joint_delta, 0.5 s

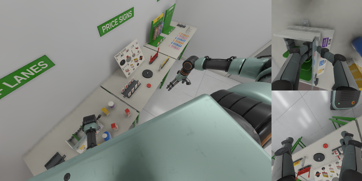R joints -31 88 105 79 -60 -73, 357 -508 291, 0 0 -100, 0 100 0, 126, tips 0 -75 146, 12 74 147, -12 74 147. L joints -7 -7 84 -20 -71 35, 388 236 68, 11 21 -97, -84 -49 -21, 0, tips 0 7 144, 12 -10 148, -12 -10 147. Torso joints 945. Base. Camera 113 -31 911, 47 -21 -86, -42 -91 0

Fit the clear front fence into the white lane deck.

R496504500503505501500 L486528589588418466518t500511501i500491499m500493500
